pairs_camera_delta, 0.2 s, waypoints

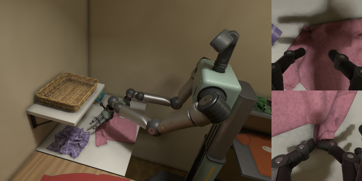R -135 191 1557, -41 73 55, -88 -47 -4, 0, tips 0 -11 143, 23 78 145, 0 6 143, -23 78 145. L -241 237 1373, -38 69 61, 70 -22 68, 40, tips 0 30 145, 23 -103 129, 0 -28 146, -23 -103 129. Base. Camera 1833, 13 -84 -53

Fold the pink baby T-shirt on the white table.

R: position x=-1 y=+0 z=+1 thumb thumb_x=+0 thumb_y=+23 thumb_z=-12 index index_x=+0 index_y=+0 index_z=+0 middle middle_x=+0 middle_y=-31 middle_z=-20 ring ring_x=+0 ring_y=+0 ring_z=+0 | L: position x=+0 y=+0 z=+1 rotation rx=-0.2 ry=-0.3 rz=-0.2 grip=+1 index index_x=+0 index_y=+0 index_z=+0 middle middle_x=+0 middle_y=-1 middle_z=+0 ring ring_x=+0 ring_y=+0 ring_z=+0 | base forward=+0 left=+0 turn_left=+0.0
